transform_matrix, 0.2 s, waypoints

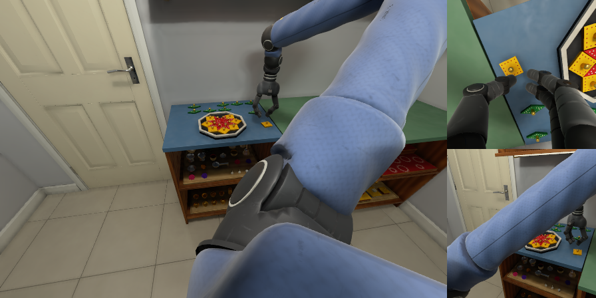R 257 -921 849, 1 0 -100, 96 27 1, 18, tips 0 -21 176, 15 19 178, -15 20 178. Base. Head -64 39. Camera 88 -85 1271, 34 -69 -63, -90 -44 0
matrix: -0.272 0.962 0.010 0.257 0.962 0.272 0.000 -0.921 -0.003 0.009 -1.000 0.849; gripper: 0.018; thumb: 0.000 -0.021 0.176; index: 0.015 0.019 0.178; middle: -0.015 0.020 0.178
base: 0.000 0.000 0.000
head: -1.112 0.680

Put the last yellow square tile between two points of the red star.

matrix: -0.273 0.962 0.004 0.235 0.962 0.273 0.000 -0.925 -0.001 0.004 -1.000 0.837; thumb: 0.000 -0.022 0.176
